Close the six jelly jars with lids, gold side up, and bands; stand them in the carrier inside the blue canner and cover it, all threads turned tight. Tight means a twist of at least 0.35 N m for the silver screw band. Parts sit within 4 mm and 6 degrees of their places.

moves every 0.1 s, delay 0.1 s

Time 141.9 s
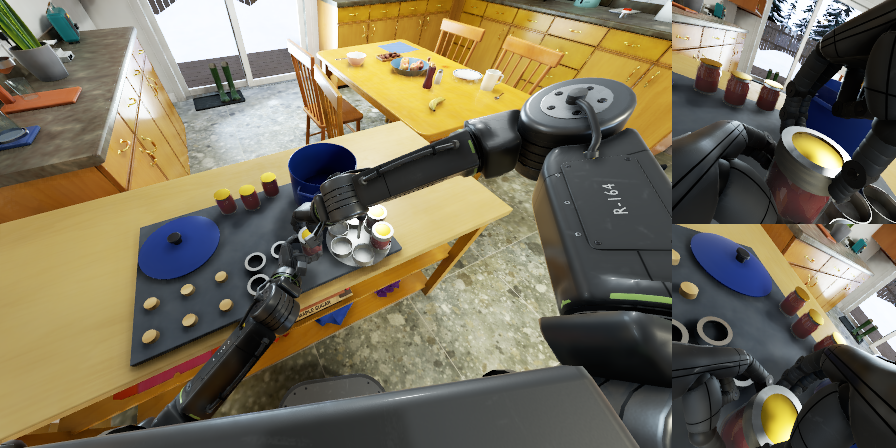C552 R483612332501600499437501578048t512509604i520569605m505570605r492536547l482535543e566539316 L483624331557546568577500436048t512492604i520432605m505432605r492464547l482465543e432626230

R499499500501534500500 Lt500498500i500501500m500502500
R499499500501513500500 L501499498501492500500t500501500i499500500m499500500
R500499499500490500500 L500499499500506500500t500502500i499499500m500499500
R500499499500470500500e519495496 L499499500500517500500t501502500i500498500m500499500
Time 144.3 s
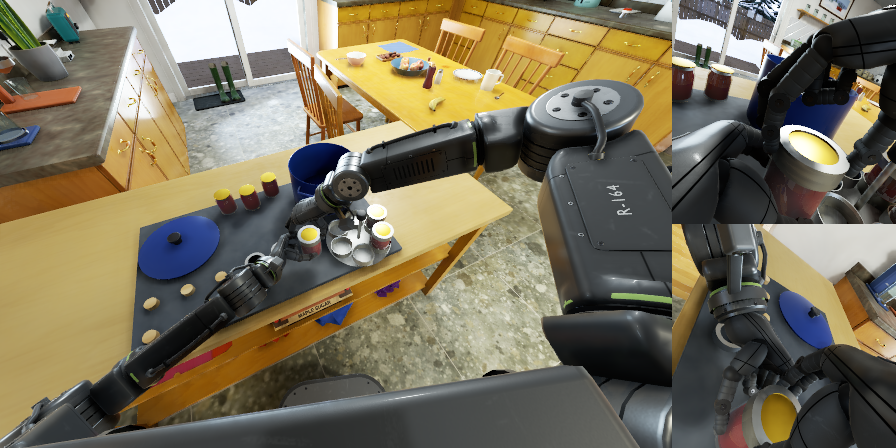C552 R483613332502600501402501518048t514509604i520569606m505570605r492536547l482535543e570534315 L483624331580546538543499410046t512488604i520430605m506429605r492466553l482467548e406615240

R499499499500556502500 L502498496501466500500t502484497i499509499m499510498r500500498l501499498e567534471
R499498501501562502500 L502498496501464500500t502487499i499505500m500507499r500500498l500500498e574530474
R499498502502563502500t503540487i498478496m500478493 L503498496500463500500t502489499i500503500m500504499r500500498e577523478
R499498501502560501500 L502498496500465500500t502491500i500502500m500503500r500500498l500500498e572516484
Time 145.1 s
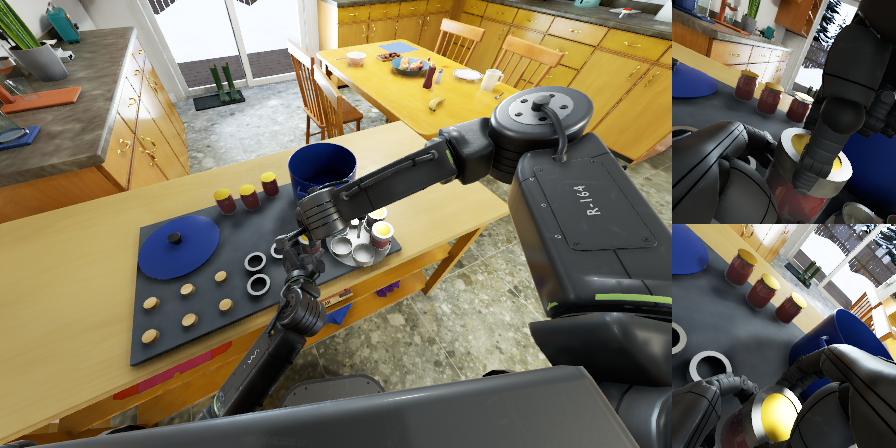C552 R483612332500600500468500595048t513509604i520569606m506570605r492536547l482535543e560540318 L483624331542546578588500453049t512491605i520430605m505430606r492466549l482466544e441627230

Lt503477496i499511499m500512497r500499499l500499499
Rt503538488i498480496 Lt503478496i499510499
Rt503539488i498479496m500479494 Lt503480497i499509499m499510498r500499498
Lt501489499i499505500m500506499r500500499
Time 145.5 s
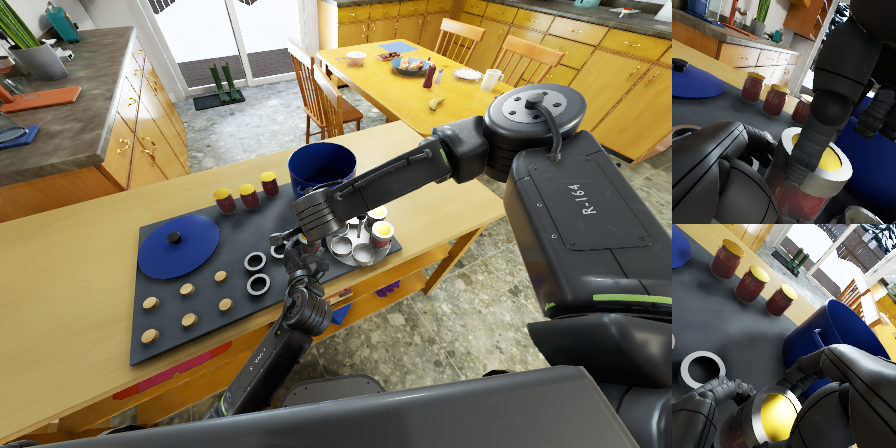C552 R483612332500600500472500596048t514509604i520569606m505570605r492536547l482535543e560540318 L483623331540546579589500455047t512490605i520431605m506430605r492465548l482465544e441627229

R500499499501498500500 Lt500499500i500501500m500501500r500500501l500500501
R500499499500490500500 L499499499501505500500t500501500i500499500m500499500
R500499499500474500500e518496497 L498499500501515499500t500501500i500498500m500498500
R500499498500456500500 L497499501501526499500t500502500i500498500m500498500
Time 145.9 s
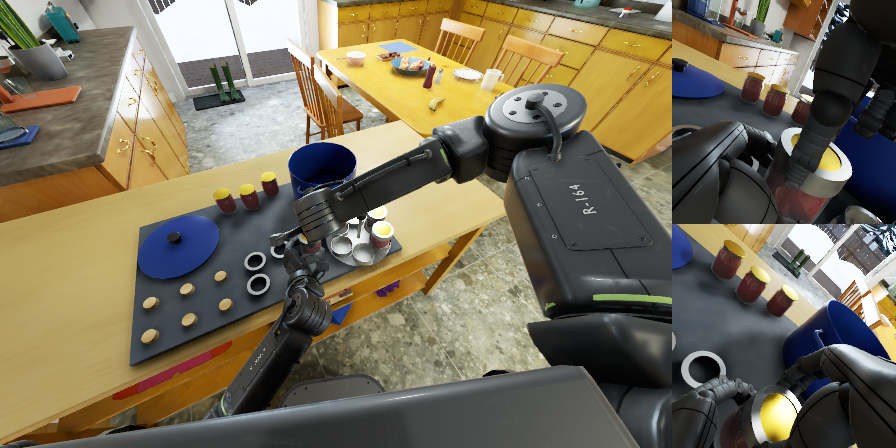C552 R483612332500600500467500594048t514509604i520569606m506570605r492536547l482535543e561539317 L483623331542546578588500453051t512492605i520429605m505429605r492465549l482465544e439627229

R500499498500439500500t501538488i498480496e530483492 L496499502501536500500t500502500i500497500m500497500e425481516
R501499497500433500500 L495500502500539500500t500506500i500495500m500495500r500500502l500501502e418475523
R501497498500439501500 L495499502500535500500m500496500e425471526
R501496500500449502500 L495498501500530500500r500502503
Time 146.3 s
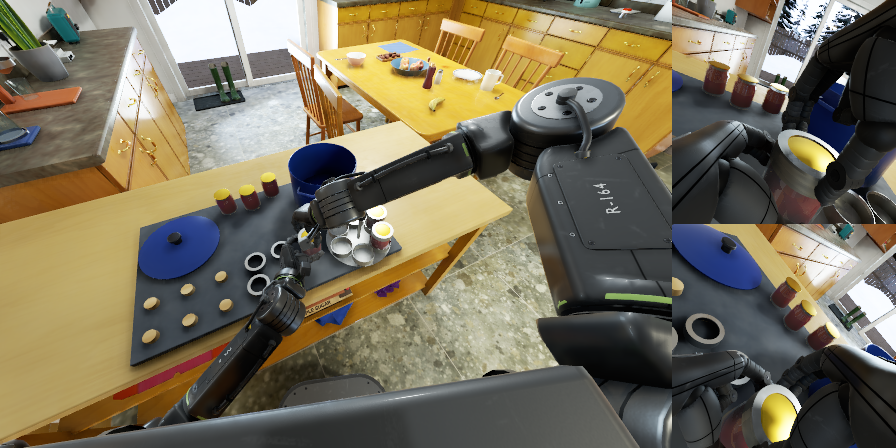C552 R483614331503600499420503559048t513509604i520569605m506570605r492536547l482535543e568534315 L483624332566545560567500426059t512496605i520425605m505425605r492465550l482466545e417621235

R500495502501457503500e499491498 L496498501500526500500t500501500r500502503l500500501
R499496502501458503500e512529503 L498499501500526500500r500501504l500500501
R499497502501452502500e521567506 L499500502500529500500l500500501
R501498500500443501500 L499499504500533500500r500500502l500500501
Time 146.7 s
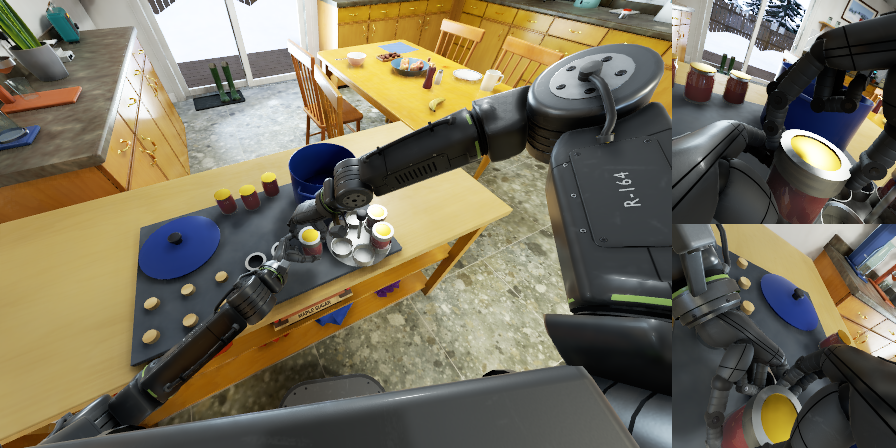C552 R483613332502600500401502515048t513509604i520569605m506570605r492536547l482535543e571537315 L483624331581545538543500410062t512498605i520423605m505423605r492466554l481466547e402612243

R503498499499439502500t503538489i498481497m499480494 L498499504499535500500r500500501l500500501
R503498498499438502500 L496499504499535499500i500501500m500501500r500500501l501501503
R501497497499451503500 L493498504499527499500t500494500i500506500m500507500
R500497497499467502500 L492498504500517500500t500489500i500511500m500512500
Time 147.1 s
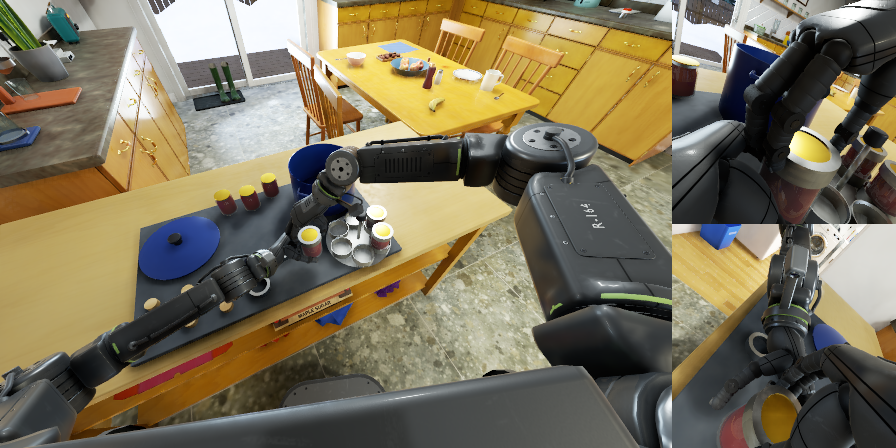C552 R484614332501600501411501455048t513509604i520569606m505570605r492536547l482535543e568554316 L484625331589545506507500400062t512498605i520424605m505423605r492466555l482467549e389593258

Lt500489500i500511500m500512500
Lt500490500i500510500m500501500
R501499499501510500500e504495500 L502499497500495500500t501489499i499504500m500504499r500500499l500500499
R500499499501527500500 L503499495500485500500t502471494i499512498m499513496r500500498l500500498
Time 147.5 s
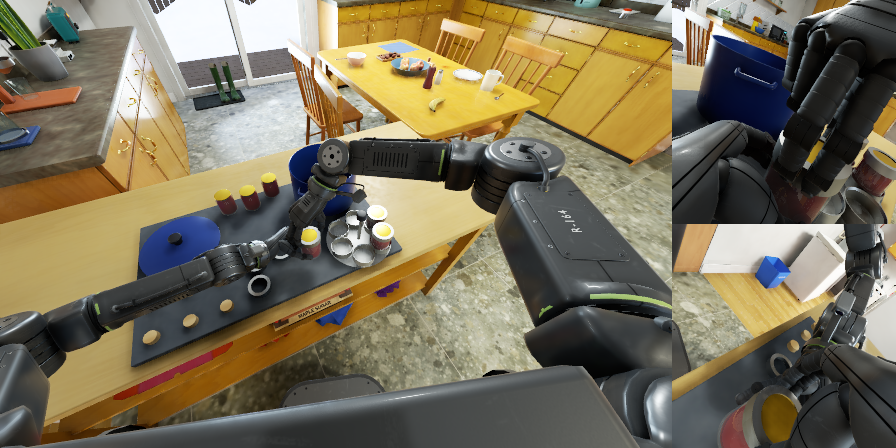C552 R483613331500600499422499438048t513509604i520569606m505570605r492536547l482535543e566556317 L482625332589545497497500400049t512492605i520431606m506430606r492466556l482467550e387587262

R500499499501543499500e524479496 L502499494500476500500t505457486i498521496m499522493r500500497
R500499498500551500500 L500499495500470500500t505457485i498523495m499523493l501500498
R500498498500543501500e517473495 L498499496500473500500t505456483i498527494m500526491r500500498l501499498
L497499498501481500500r500500498
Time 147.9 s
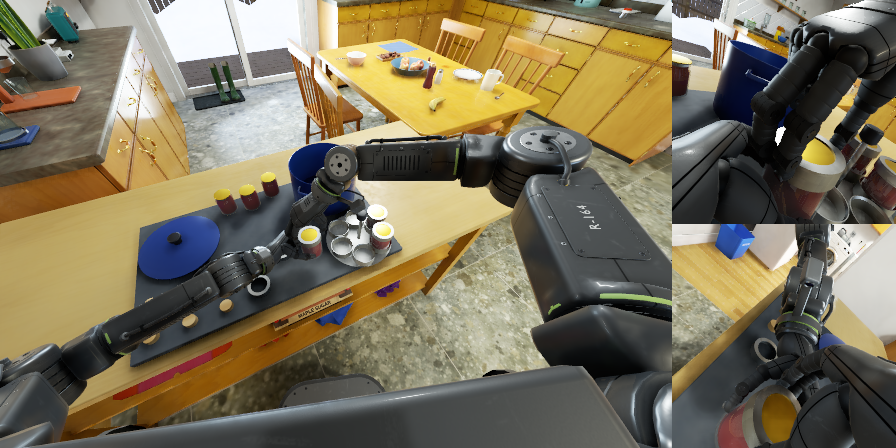C552 R483613331502600501403502475048t513509604i520569606m506570605r492536547l482535543e573548315 L483624331588545516518499402046t513489605i520430606m505430605r492466553l482467548e395605248

R500498499500513502500 Lr500500498l500500498
Rt509537489 Lt505457483r500500498l500500498
hold
R501499500t512536490i496482497 Lr500500498l500500498
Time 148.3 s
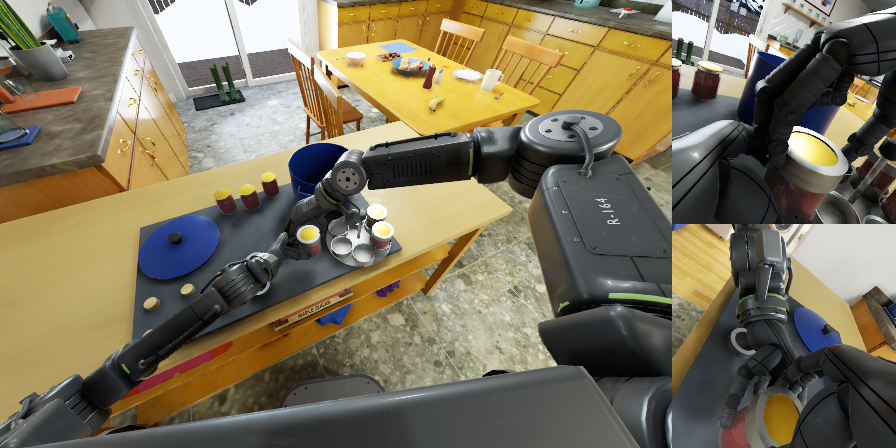C552 R483612331500600500400500491048t507509604i521568606m507571605r492536547l482535543e574546315 L482624332585545526529500404046t512489605i521430606m506430605r492466551l482467545e398608245

hold
R501499500500504500500t512536490 L500500498500497500500t506458484i497525494r500499498l500499498
R501499501500509499500t512537489e498490500 L500500498500494500500
R501499501500510499500i496480497m498478494 L500500498500493500500t507460485m498525492
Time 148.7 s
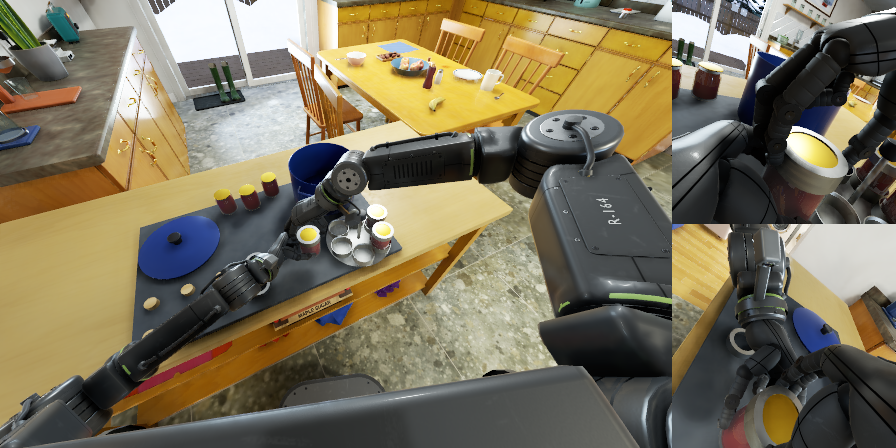C552 R483612331499600500400499492048t510509604i521569606m506571605r492536547l482535543e574545315 L482624331585545527530500405046t511489604i521431606m507430605r492466549l482466544e399609245

R501499500t512538488i496480496 L500499498
Lt507461486i497524495r500499499l500499500
hold
Rt512539488
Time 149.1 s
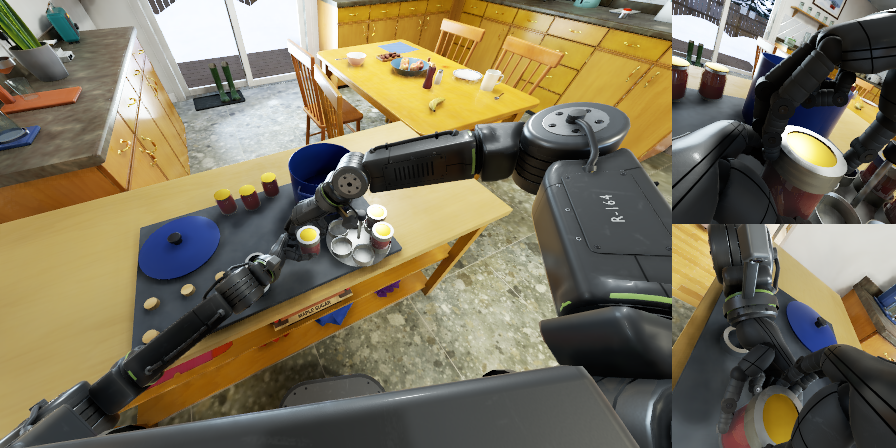C552 R483613331499600500400499499048t510509604i520569606m506571605r492536547l482535543e573543315 L483624331584545530534499406045t511488604i521431606m506430606r492465548l482465543e400611243

Li497523495r499499499
Lt507465490i497521496m498523493
R502499501500497499500t513539487 L499499499501501500500t503483498i499510499m499511498r500499500
R502499501500490499500 L498499499501505500500t500501500i501500500m501500500r501501500
R502499501500488499500 L498500500501506500500i500499500m501499500
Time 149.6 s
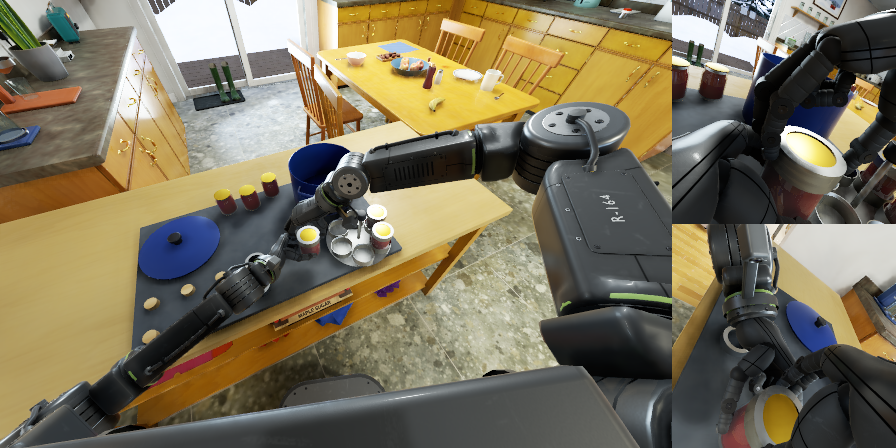C552 R483613331499600500400499497048t513509604i520569606m505571605r492536547l482535543e573545315 L483624331585545529533500405046t511489604i521431606m506430606r492464547l482465543e400610244

Rt509541486i497477496m500477493 Lt500501500i500498500m500498500
Rt501541486 Lt501500500i500497500m500497500
Rt496540487i500477496m501481494 Lt500502500i500496500m500496500
Rt493539488 Lt501509500i500491500m500491500r499500503l500502502
